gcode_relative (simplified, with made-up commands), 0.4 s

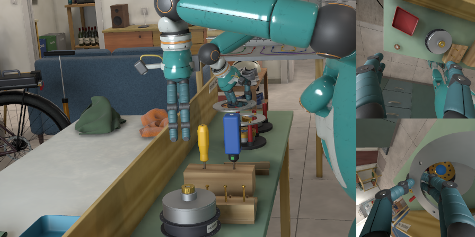R 324 -470 157, -50 -39 -78, 60 49 -63, 9, tips 0 -11 144, 12 15 147, -12 15 147. L 478 402 330, -1 0 -100, 0 -100 0, 126, tips 0 75 145, 12 -74 147, -12 -74 147. Base. Camera 385 1495 637, 9 -96 -26, -100 -7 -7

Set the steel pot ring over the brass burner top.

T1 G91 G1 X-10.1 Y-93.0 Z-0.1 A0.1 B0.1 C15.0 S0.0
T1 M100 (middle) 0.0 -1.2 -0.9
